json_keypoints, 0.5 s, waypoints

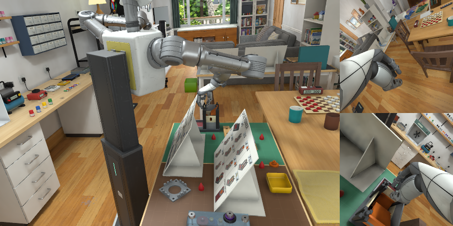R 455 -65 160, -2 5 -100, -73 68 5, 12, tips 16 36 134, 26 65 135, 7 65 136, -11 44 69. L 500 398 488, 0 0 -100, -100 10 0, 12, tips 16 -37 134, 26 -65 136, 7 -65 135, -11 -44 71. Base. Camera -609 -1050 769, 57 72 -40, 76 -65 -8
{"right": {"points": [457.9, -70.7, 279.9, 466.9, -75.7, 159.3, 443.2, -53.8, 160.9], "thumb": [16.2, 36.2, 134.3], "index": [25.7, 64.5, 135.4], "middle": [7.0, 64.8, 135.8], "ring": [-10.6, 43.8, 69.4]}, "left": {"points": [499.4, 398.6, 608.2, 483.7, 399.8, 488.1, 515.8, 396.7, 488.2], "thumb": [16.2, -36.5, 134.1], "index": [25.9, -65.1, 135.5], "middle": [7.0, -64.8, 135.3], "ring": [-10.6, -43.6, 71.1]}, "base": [0.0, 0.0, 0.000]}

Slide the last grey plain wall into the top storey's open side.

{"right": {"points": [497.1, -158.2, 319.2, 504.7, -163.1, 198.4, 481.1, -141.1, 200.4], "thumb": [16.1, 36.4, 134.1], "index": [25.7, 64.6, 135.4], "middle": [7.0, 64.7, 134.9], "ring": [-10.7, 43.6, 70.6]}, "left": {"points": [499.1, 398.2, 608.5, 483.4, 399.3, 488.4, 515.6, 396.2, 488.5], "thumb": [16.3, -36.5, 134.2], "middle": [7.0, -64.4, 135.3], "ring": [-10.6, -43.8, 70.8]}}
